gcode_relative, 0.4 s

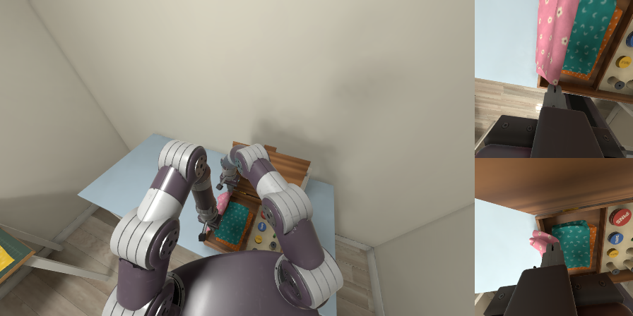R 512 -39 169, -2 -1 -100, -48 -88 2, 2. L 316 66 169, 1 0 -100, -49 -87 0, 2. Base. Camera 24 -9 939, 68 -9 -73, -14 -99 0

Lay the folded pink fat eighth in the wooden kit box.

T1 G91 G1 X-4.0 Y-4.0 Z-12.7 A0.0 B0.0 C0.0 S4.6
T2 G91 G1 X-3.8 Y-4.2 Z-12.4 A0.0 B0.0 C0.0 S4.1
